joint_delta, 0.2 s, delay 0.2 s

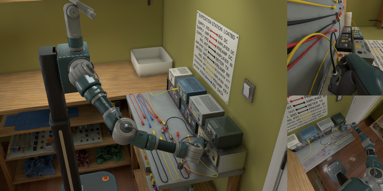R joints 39 52 -40 45 -48 62 26, 628 -405 39, 76 11 -65, -7 99 9, 6, tips 20 31 107, 19 60 108, 7 45 63, -10 43 56, -22 41 51. Torso joints 731. Base. Camera 73 -1411 1031, 19 84 -51, 97 -23 -1

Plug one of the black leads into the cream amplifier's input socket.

R542471489434485541477494t500523486i504477484m500500500r500500500l500500500 B500500500
